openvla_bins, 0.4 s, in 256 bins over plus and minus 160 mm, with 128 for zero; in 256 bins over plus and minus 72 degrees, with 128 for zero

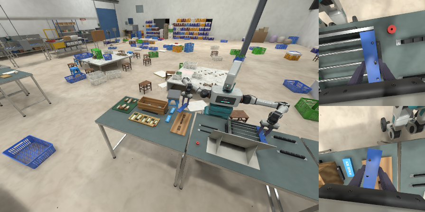R 320 -9 1492, -9 86 50, 76 38 -52, 49. L 1037 285 1194, 1 80 60, 92 23 -33, 49. Base. Camera 1007, -1 -80 -59

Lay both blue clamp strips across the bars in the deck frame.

125 139 117 128 127 127 77 128 128 128 128 128 128 75 128 128 128
